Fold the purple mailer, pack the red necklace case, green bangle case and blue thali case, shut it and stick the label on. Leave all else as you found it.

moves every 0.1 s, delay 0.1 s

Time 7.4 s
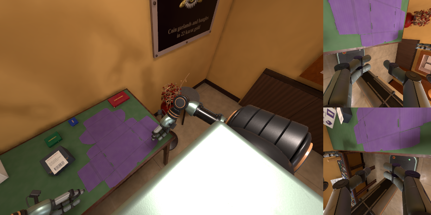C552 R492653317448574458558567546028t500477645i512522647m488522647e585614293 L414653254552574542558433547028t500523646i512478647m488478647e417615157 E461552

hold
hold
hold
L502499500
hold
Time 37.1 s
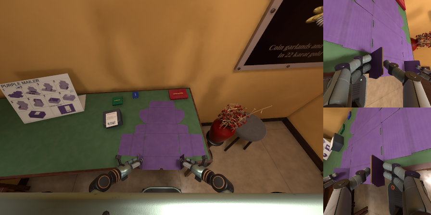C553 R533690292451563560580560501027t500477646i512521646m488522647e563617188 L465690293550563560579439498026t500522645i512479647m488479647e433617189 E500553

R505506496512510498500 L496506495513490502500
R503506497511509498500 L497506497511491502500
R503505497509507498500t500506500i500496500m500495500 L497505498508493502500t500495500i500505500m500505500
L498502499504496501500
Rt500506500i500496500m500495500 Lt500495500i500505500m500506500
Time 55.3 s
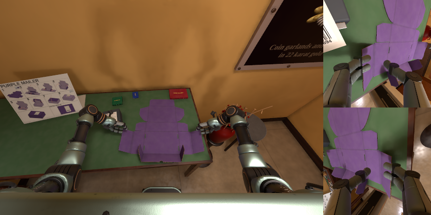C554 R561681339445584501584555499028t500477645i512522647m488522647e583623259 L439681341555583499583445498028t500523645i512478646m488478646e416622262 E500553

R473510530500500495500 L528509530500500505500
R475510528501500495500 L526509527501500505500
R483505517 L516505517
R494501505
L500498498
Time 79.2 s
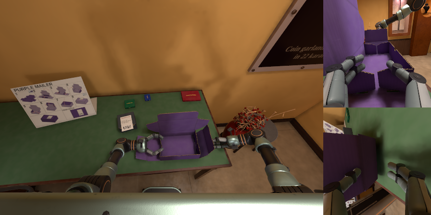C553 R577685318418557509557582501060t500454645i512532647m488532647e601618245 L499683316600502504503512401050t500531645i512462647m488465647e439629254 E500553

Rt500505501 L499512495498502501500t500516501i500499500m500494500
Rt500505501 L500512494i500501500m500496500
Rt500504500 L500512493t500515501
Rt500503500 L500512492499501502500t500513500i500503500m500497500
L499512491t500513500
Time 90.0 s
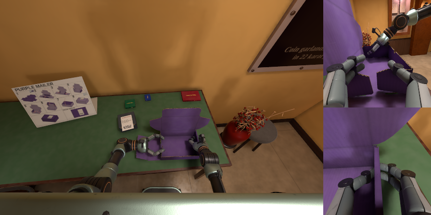C553 R556695332498565576600500503003t500491641i512511644m488511644e557629215 L501682316600503503503514401051t500533645i512465646m488464647e441629255 E500553

Rt500508497i500491498m500492498
Rt500505499i500493499m500494499
R499522500t500503500i500495499m500495500
Rt500501500i500496499m500496499
Rt500499500i500497499m500498499
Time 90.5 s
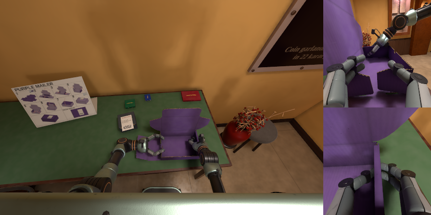C553 R556697331499568573600500502005t500491643i512513645m488513645e557629215 L501682316600503503503514401051t500533645i512465646m488464647e441629254 E500553

Rt500497501i500499500m500499500
R499518501t500496501i500500501m500501500
hold
Rt500495502i500502501m500501501
R500515501t500493502i500505500m500505501 L501504501
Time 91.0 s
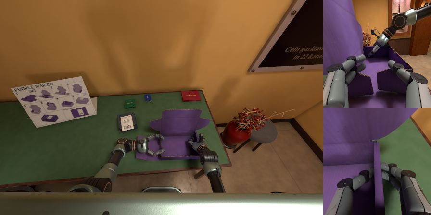C553 R556697331499570572600500502010t500487643i512514646m488515646e556629215 L501682315600503503503513401050t500533645i512465646m488466647e441629254 E500553

R500511501i500506500 L503504501
R501505501t500494501i500506500m500505500 L505503502
R501499501t500496500m500504500 L505497502
R501492501t500496500i500503500m500503500 L502489502501500501500t500496500i500506500m500505500
R501478500t500498500 L495479502501500503500t500485497i500514498m500513498
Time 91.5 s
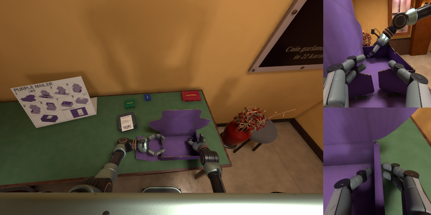C553 R555696329498569572600500503026t500478645i512521647m488521647e556629212 L502681315600504503503513401052t500535645i512466646m488467647e442630250 E500553

R501466499t500498500m500502500 L487471501500500506500t500474492i500522495m500521495
R500462497502499499500t500499500i500501500 L478469498496499508500t500469488i500525492m500525492
R498462497501496499500t500499500i500501500 L473470497491498510500t500502503i500501502m500501502
R493473495498484497500 L472479496483496510500t500508507i500496504m500497504
R488482494496472494500t500499500i500501500m500501500 L472487496476493510500t500509508i500495505m500496505
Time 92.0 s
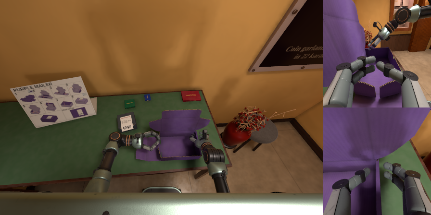C553 R555678329495567574600499508030t500476645i512523647m488523647e559627208 L492667315598519504503505400009t500512641i512486643m488486644e434631237 E500553

R484491492495465492500i500501500 L474494496473490508500i500501502
R482495490494460491500t500499500i500501500m500501500 L475498496472489507500t500496501i500503501m500504501
R481497490494459491500t500499500i500501500m500501500 L476502495473488506500t500495500i500505500m500505500
R480496490494459491500t500499500i500501500m500501500 L476505495474486506500t500495500i500505500m500506500
R480497490493459491500t500499500i500501500m500501500 L475509495474485506500t500494500i500506500m500506500
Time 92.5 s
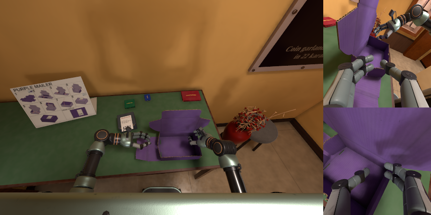C553 R545674324462578551571489570032t500475646i512524647m488524647e570629216 L477666313592537509525459413010t500514646i512486647m488487647e422629229 E500553

R480498491493459491500t500498500i500502500m500502500 L475512495475485505500t500495500i500505500m500506500
R477502491493459491500t500499500 L476515496475484505500t500495500i500506500m500506500
R475508491494462491500m500501500 L476519496475483505500t500496500i500506500
R477522493496474494500 L475522495475482505500t500496499i500503499m500504499
R481534496498489498500 L476524494477482505500t500486493i500510495m500511495
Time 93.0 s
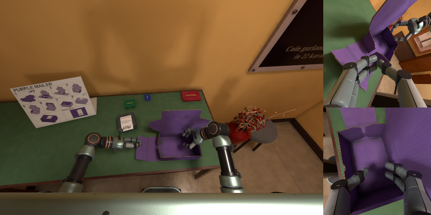C553 R533677318454588510506492599036t500473646i512526647m488526647e558631233 L464674312584552515552429451000t500506646i512494647m488495647e414627225 E500553

R489539497499497499500 L477526494477480505500t500479488i500516492m500517491
R497538499 L478527495479480504500t500477485i500518490m500519489
R501531500 L484528496485485503500t500484491i500512494m500514493
R501525500 L489529497490490502500t500491495i500507497m500508496
R501517499 L495528499495494501500t500498499i500501500m500502499
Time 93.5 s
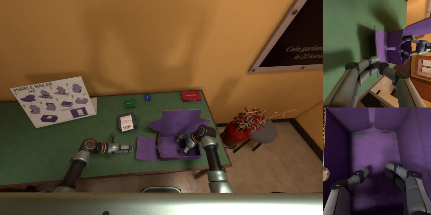C553 R529694318455589506501493600036t500473646i512526647m488526647e555631236 L453688310576563519565424495000t500501643i512498645m488498645e412626224 E500553

R501510499 L499523499498498501500t500502501i500498501m500500501
R501506498500500500500 L500513499t500501500
Lm500501500
R501505497m500502501 L501500500t500500499m500501499
hold
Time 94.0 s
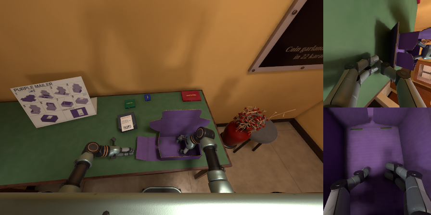C553 R529699319454589507501492600035t500473645i512526647m488525646e556631237 L452698310574564519565424502000t500504644i512495646m488497647e415627227 E500553

Rm500502502 L504500500
Rm500503502 L516500500
Rt500499500 L527501500500499500500
L528501501
L523500501
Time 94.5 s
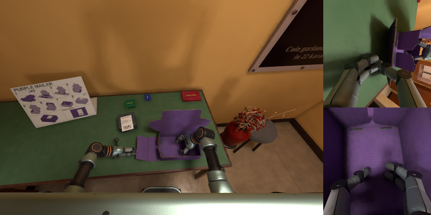C553 R529699319455589508501492600035t500473645i512526647m488525646e556631237 L458698310574564520565424503000t500504644i512496646m488497646e419628226 E500553

L521499501
Rt500499501m500504503 L520499501
L520499501i500501500
Rm500505503 L519497502m500500499
L514491504499502500500t500503500i500498500m500497500
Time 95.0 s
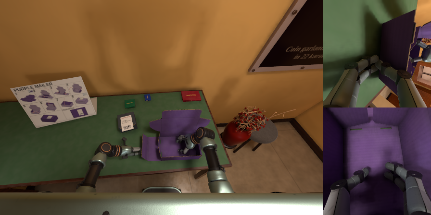C553 R529698319455589508501492600035t500473646i512526647m488524646e556631237 L469698311574564520565424503000t500504644i512496646m488497646e428630226 E500553

Rm500506502 L507487505498503500500t500507501i500495501m500493501
L504486506498503499500t500517502i500486501m500484501
Rt500498500m500506502 L504488505498502498500t500511503i500493501m500492501
Rm500507502 L504489505498502498500t500518502i500488500m500488500
L505489505499502497500t500514503i500495500m500496500
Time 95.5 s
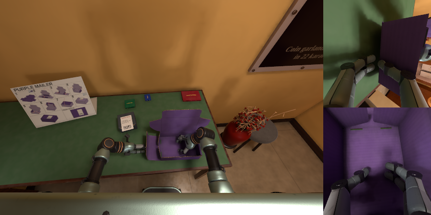C553 R529698319455589508501492600035t500473646i512526647m488525646e556631236 L473693312576564515564423503009t500512644i512486647m488485647e430631229 E500553

L507488506500501496500t500523502i500488500m500488500
L509488505500500496500t500515502i500495500m500496500
Rm500507502 L510487506500500495500t500520500i500489500m500489500
Rm500508502 L508490505500500496500t500512500i500494500m500495500
L500501501500500499500t500511500i500493500m500493500
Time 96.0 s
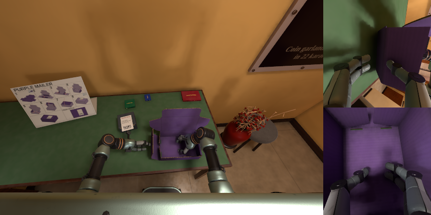C553 R529698319455589508501492600035t500473645i512526647m488525646e556631236 L477686315580558513558419502044t500535646i512474647m488474647e431631231 E500553

L492510498500500502500t500505500i500497500m500498500
Rm500508503 L488515497500500504500t500501500
L490514497t500497500
L495509498500500502500t500494500
Rm500509503 L499503500t500493500
